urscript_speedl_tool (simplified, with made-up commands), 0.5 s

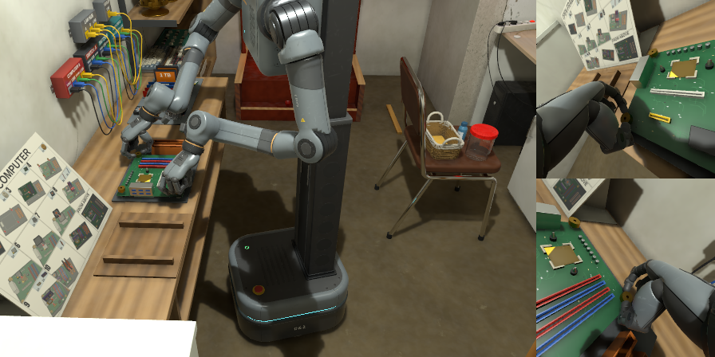R -440 843 1262, 0 100 0, -92 0 -38, 5, tips 16 31 107, 25 61 109, 6 44 70, -13 40 62. L -273 841 1061, 0 100 -1, 67 1 74, 6, tips 16 -31 107, 25 -63 108, 6 -44 68, -13 -40 61. Base. Camera 872, 0 60 80, 100 0 0

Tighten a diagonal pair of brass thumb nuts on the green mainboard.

right: speedl(in_tool([-0.003, -0.007, -0.002, 0.00, -0.01, 1.96]), a=5)
right: rq_move(255)
right: set_thumb([-0.002, -0.023, 0.009])
right: set_index([0.002, 0.020, 0.011])
right: set_middle([0.000, 0.000, -0.009])
right: set_ring([0.000, 0.002, -0.007])
left: speedl(in_tool([0.008, -0.003, 0.002, 0.01, 0.02, 1.97]), a=5)
left: rq_move(255)
left: set_thumb([-0.003, 0.022, 0.011])
left: set_index([0.002, -0.020, 0.011])
left: set_middle([0.000, -0.002, -0.007])
left: set_ring([0.000, -0.003, -0.005])
set_base([0.000, 0.000, 0.000])
